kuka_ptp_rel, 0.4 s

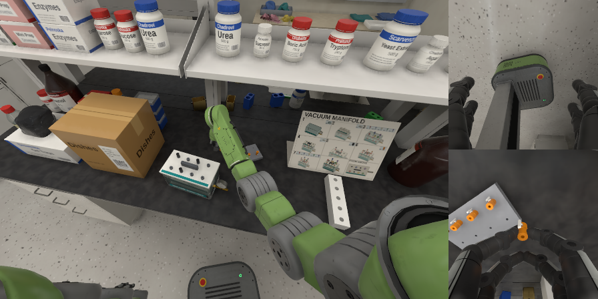R joints -15 27 30 48 135 111 86, 668 -75 1017, 26 -8 -96, 31 95 0, 7, tips 19 -12 146, 18 11 146, -18 5 145, -18 -5 145. L joints 84 7 -10 69 147 99 -128, 98 436 694, -7 -28 -96, 97 -26 0, 126, tips 18 74 147, 18 -74 147, -18 -74 147, -18 74 147. Torso joints 844. Base. Head -8 51. Camera 108 -10 1685, 62 -9 -78, -14 -99 0

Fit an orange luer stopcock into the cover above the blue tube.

R: PTP_REL {A1 -10.52, A2 2.81, A3 4.64, A4 -1.71, A5 -15.38, A6 17.17, A7 15.15}
R: GRIP(0.0)
L: PTP_REL {A1 -0.06, A2 -0.10, A3 0.02, A4 0.14, A5 -0.02, A6 0.05, A7 0.04}
